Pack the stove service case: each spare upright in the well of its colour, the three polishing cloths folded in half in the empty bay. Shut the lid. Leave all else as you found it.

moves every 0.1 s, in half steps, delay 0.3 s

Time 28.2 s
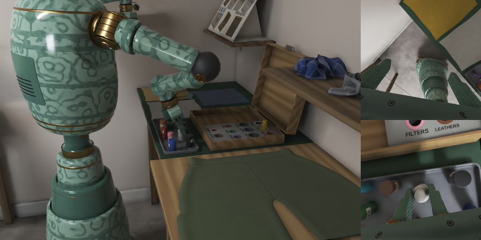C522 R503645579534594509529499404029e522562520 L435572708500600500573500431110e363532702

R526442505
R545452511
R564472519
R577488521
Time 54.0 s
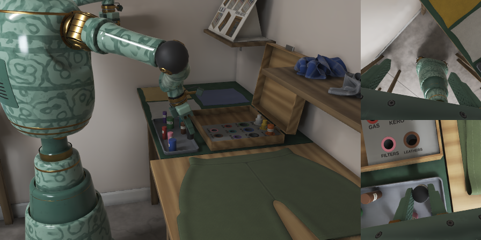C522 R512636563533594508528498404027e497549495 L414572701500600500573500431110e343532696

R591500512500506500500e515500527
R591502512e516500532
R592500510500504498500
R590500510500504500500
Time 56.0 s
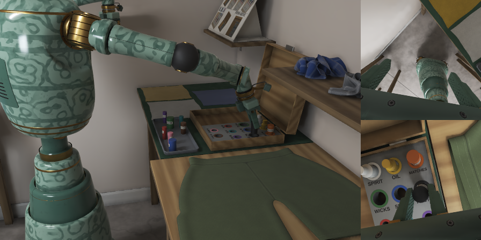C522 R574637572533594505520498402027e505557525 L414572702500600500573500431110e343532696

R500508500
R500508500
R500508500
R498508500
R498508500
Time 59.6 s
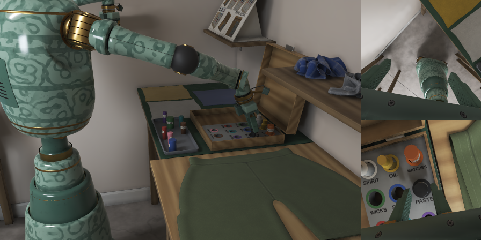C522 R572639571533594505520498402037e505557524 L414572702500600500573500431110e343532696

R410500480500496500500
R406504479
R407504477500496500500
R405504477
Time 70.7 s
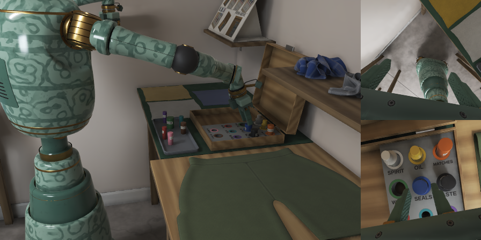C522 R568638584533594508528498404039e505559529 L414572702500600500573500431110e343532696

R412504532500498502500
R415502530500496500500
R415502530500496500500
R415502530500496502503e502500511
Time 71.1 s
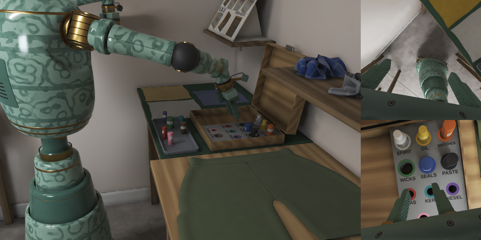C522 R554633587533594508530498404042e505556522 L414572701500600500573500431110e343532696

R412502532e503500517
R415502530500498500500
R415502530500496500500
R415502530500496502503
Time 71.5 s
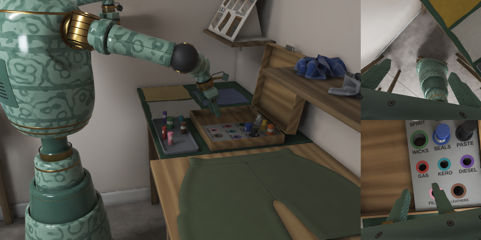C522 R533633595533594509532498405045e505556523 L414572701500600500573500431110e343532696

R415502530
R415504530500498500500
R419502529500496500500
R423502528
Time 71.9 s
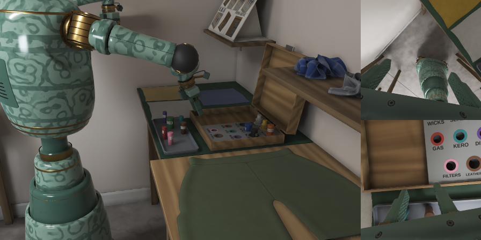C522 R517633601533594510534498406048e505558526 L414572701500600500573500431110e343532696

R433510519500498500500
R443520511500498500503
R460530504e494516521
R476536499
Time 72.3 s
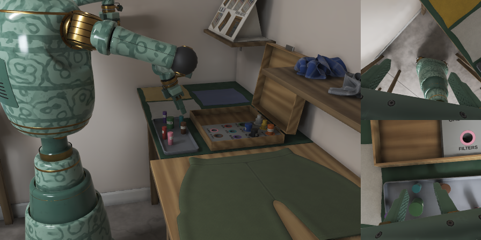C522 R500634607533594511536498407048e504562535 L414572702500600500573500431110e343532696

R488538498
R495536497
R500528498
R500522500
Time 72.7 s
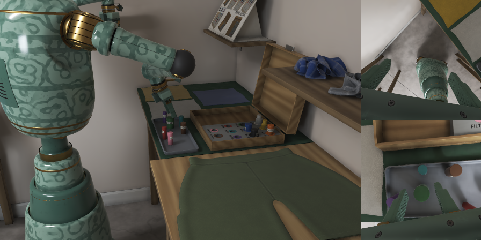C522 R491640609533594511537498407051e503566540 L414572702500600500573500431110e343532696

R500512500
hold
hold
R500498498500500500497
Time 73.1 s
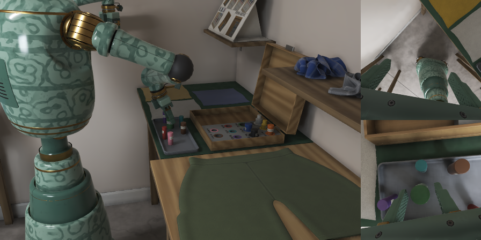C522 R490647608533594511537498407051e501569540 L414572702500600500573500431110e343532696

hold
R500500500500500500497
hold
R498498500500500500497
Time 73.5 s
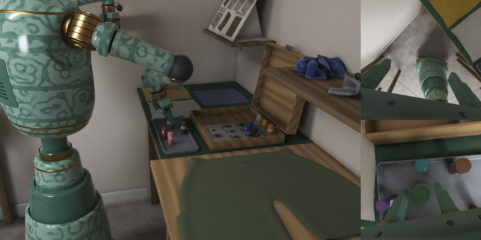C522 R490647608533594511537498407048e501569540 L414572702500600500573500431110e343532696

hold
R500498500500500500497
R500500500
R500500500500500500497
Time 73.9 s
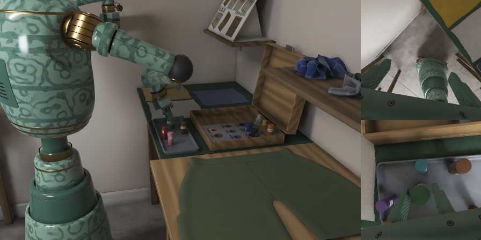C522 R490647608533594511537498407042e501569540 L414572702500600500573500431110e343532696

hold
R498500498500500500497
hold
R500498500500500500497
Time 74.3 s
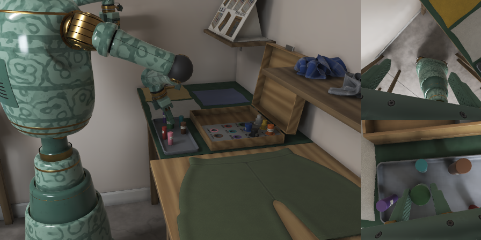C522 R490647608533594511537498407036e501569540 L414572702500600500573500431110e343532696

R500498500
hold
hold
R500480498
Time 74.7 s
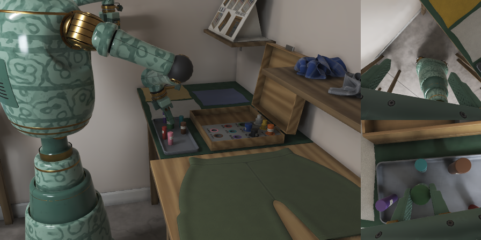C522 R490647608533594511537498407032e501569540 L414572702500600500573500431110e343532696

R500460498
R502444500
R508440502
R526442501
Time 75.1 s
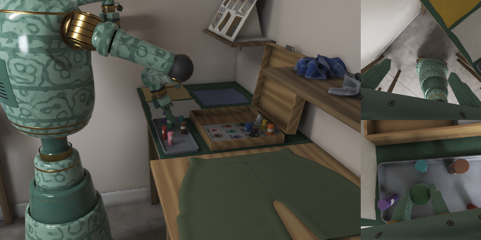C522 R491644608533594511537498407032e501569540 L414572702500600500573500431110e343532696

R545450499
R565470492500502500500
R582490488
R589498485500504500500
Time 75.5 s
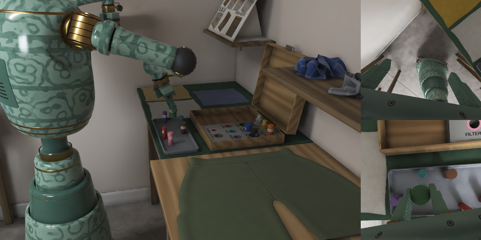C522 R496631608533594511537498407032e504561537 L414572702500600500573500431110e343532696

R591500485e503484476
R588498487500504500500e503484482
R591498485
R589498485
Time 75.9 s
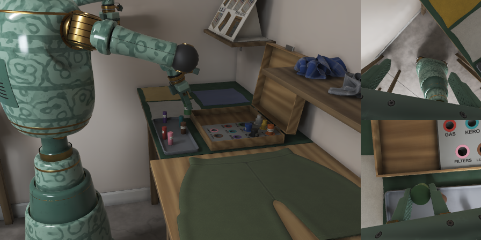C522 R511630606533594510535498406032e505559532 L414572701500600500573500431110e343532696

R589498485500504498500
R589500485
R589500485502504500500
R586500486
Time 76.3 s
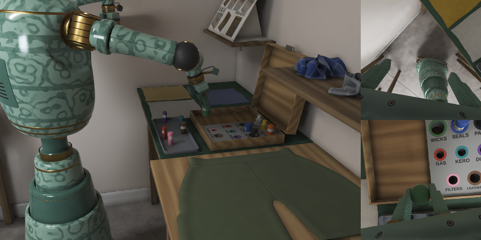C522 R533630603533594509532498405032e506556529 L414572701500600500573500431110e343532696

R582498488500502498500
R574498488498502498500
R567500489500504498500
R556506493
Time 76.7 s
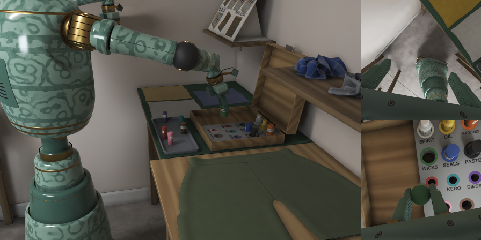C522 R550631600532594509531498405032e506557530 L414572702500600500573500431110e343532696

R544512496
R533518500
R522522502
R515522505
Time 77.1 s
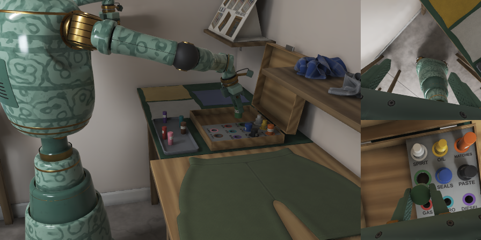C522 R563632598533594508529498404032e505558535 L414572702500600500573500431110e343532696

R509518504
R504510501
hold
hold
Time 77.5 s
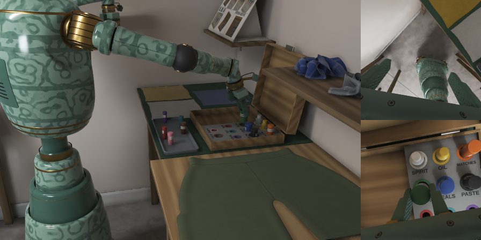C522 R568636598533594508529498404032e504561542 L414572702500600500573500431110e343532696

R500500500
R500504500
R498508500
R498508500
R498508500
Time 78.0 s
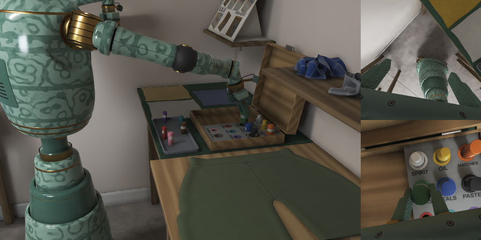C522 R568638598533594508529498404032e504562543 L414572702500600500573500431110e343532696

R498508500
R498508500
R500508500
R500510500
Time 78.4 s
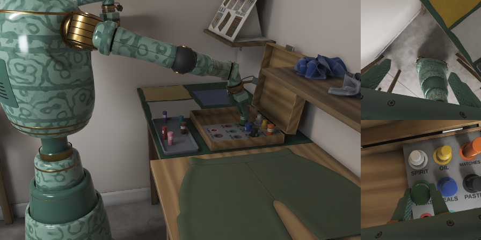C522 R568640598533594508529498404032e503563544 L414572702500600500573500431110e343532696

R498510500
R498508500
R500508498
R500510498
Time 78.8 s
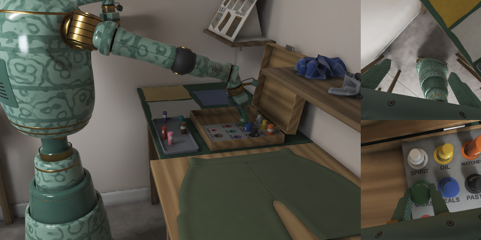C522 R568642599533594508529498404032e503564545 L414572702500600500573500431110e343532696

R500510500
R500510502
R500508500
R498508500
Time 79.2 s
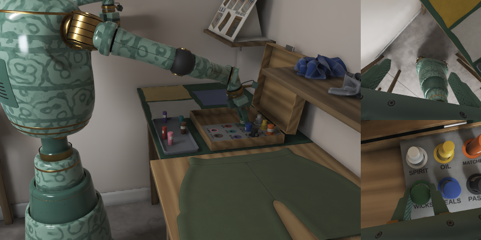C522 R568644598533594508529498404032e502565546 L414572702500600500573500431110e343532696

R498506498
hold
R500498498
hold
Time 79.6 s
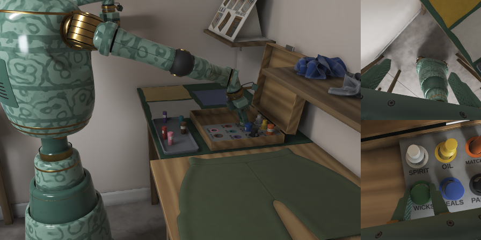C522 R568646599533594508529498404032e502566547 L414572702500600500573500431110e343532696

R500498500
hold
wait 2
R498500498500500500509
hold
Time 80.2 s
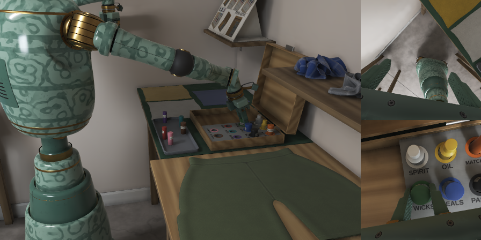C522 R568646599533594508529498404032e502566547 L414572702500600500573500431110e343532696

hold
R500498500
hold
hold
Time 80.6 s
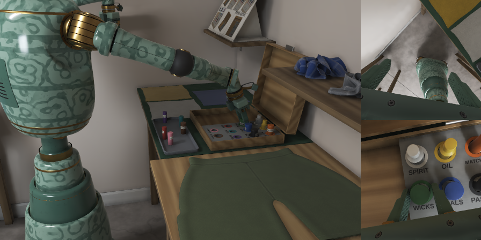C522 R568646598533594508529498404041e502566547 L414572702500600500573500431110e343532696

hold
R496484499
R493466496
R485452493
R473450493
R455456499
R437468508500498502500
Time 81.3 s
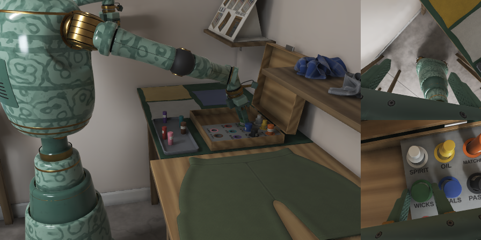C522 R567642598533594508529498404041e503564544 L414572702500600500573500431110e343532696

R423482519500496502500
R413494528500496502500
R412502532500496500500
R410504533500494500500
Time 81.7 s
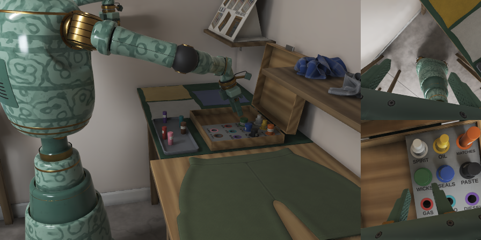C522 R557633599533594508530498405041e505559533 L414572702500600500573500431110e343532696

R410502531e500500508
R408502533500496502497e499502514
R410502533500494502500e498504520
R412502532
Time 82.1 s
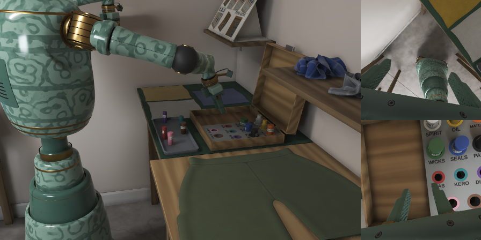C522 R538633605533594510533498406041e505560533 L414572702500600500573500431110e343532696

R414500532500496500500
R412502532500494500500
R412502532
R410502531500496502500
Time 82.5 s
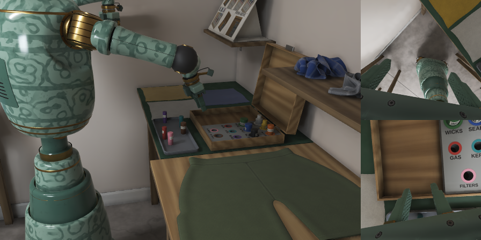C522 R519633613533594511536498407038e504561538 L414572702500600500573500431110e343532696

R413502530500496502500
R417502526500496500497
R429508521500496500500
R440516515
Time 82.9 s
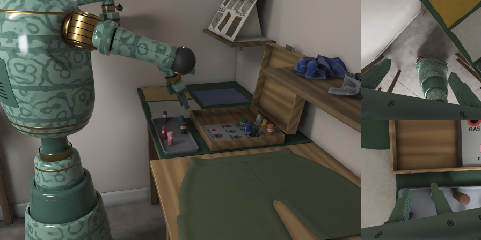C522 R503634619532594512539498408038e503564544 L414572702500600500573500431110e343532696

R458528506
R471538500500498500500e489518512
R486542497
R494536499
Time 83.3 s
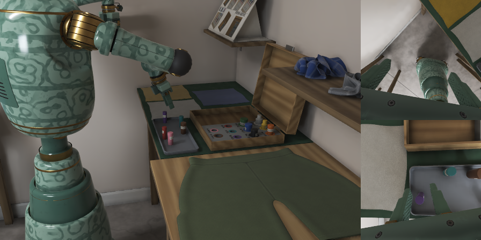C522 R488635623532594513541498409035e500567552 L414572702500600500573500431110e343532696

R498530500
R498522498
R500512498
hold
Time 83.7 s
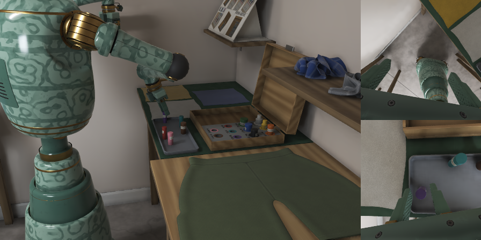C522 R484644623532594513542498409035e498571554 L414572702500600500573500431110e343532696

hold
hold
R498498500500500500497
hold
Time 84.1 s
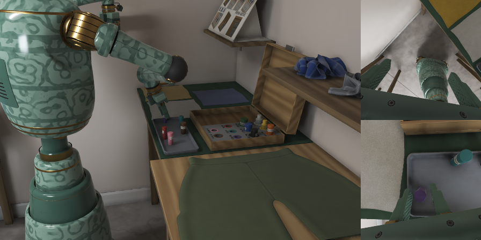C522 R484647623532594513542498409035e497573554 L414572702500600500573500431110e343532696

hold
R500500500500500500497
hold
R500500498500500500497
hold
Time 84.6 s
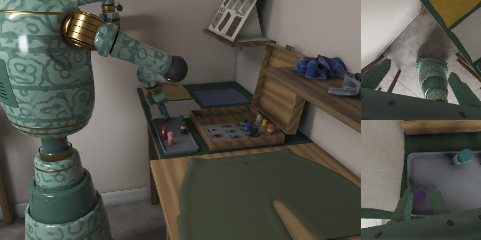C522 R483647623532594513542498409029e497573554 L414572702500600500573500431110e343532696

R500498498500500500497
hold
R500498500500500500497
hold
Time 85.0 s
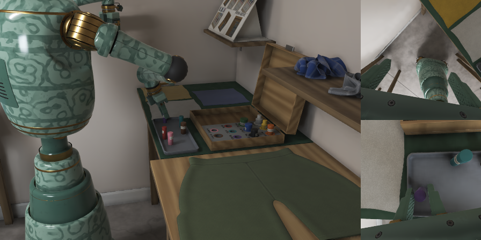C522 R484647623532594513542498409023e497573554 L414572702500600500573500431110e343532696

R498500500500500500497
hold
hold
R500500500
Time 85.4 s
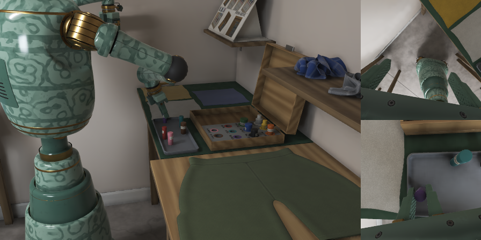C522 R484647623532594513542498409018e497573554 L414572702500600500573500431110e343532696

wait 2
R500482500
R500462500
R502446500
R506442499
R520442494500502500500
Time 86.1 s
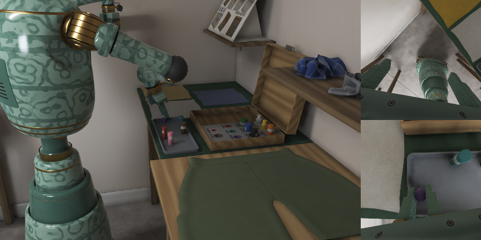C522 R484646623532594513542498409018e497573554 L414572702500600500573500431110e343532696

R536448485
R551468467500502500500
R563488451500504500500
R566498444500504500500
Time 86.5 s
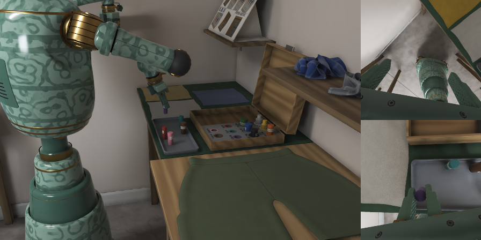C522 R486634623532594513541499409018e500567552 L414572702500600500573500431110e343532696

R567500442500504500500
R567500442500504500500e509480434
R567500442500504500500e506478438
R567500442500504500500
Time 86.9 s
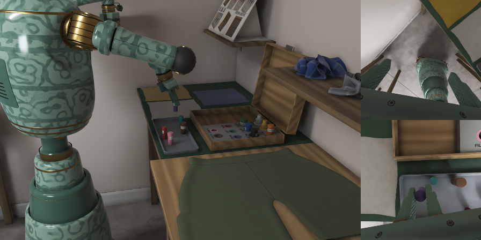C522 R498630614532594512539499408018e504562540 L414572701500600500573500431110e343532696

R567498442500504500500
R567498442500506500500
R567500442
R566502444498504498500
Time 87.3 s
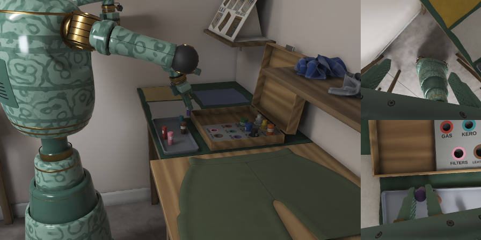C522 R514630600532594511536499407018e505558523 L414572702500600500573500431110e343532696

R567500442498504498500
R567498442500504500500
R567498442500504500500
R564500445500504500500
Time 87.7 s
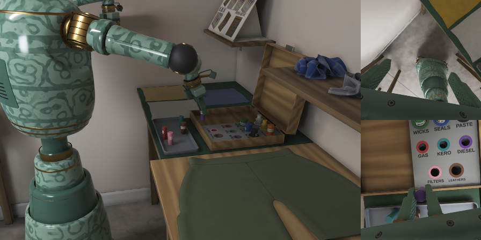C522 R527630589532594510534498406018e504555515 L414572702500600500573500431110e343532696

R559500448500504500500
R556500452500504500500
R549500459500504498500
R541504467
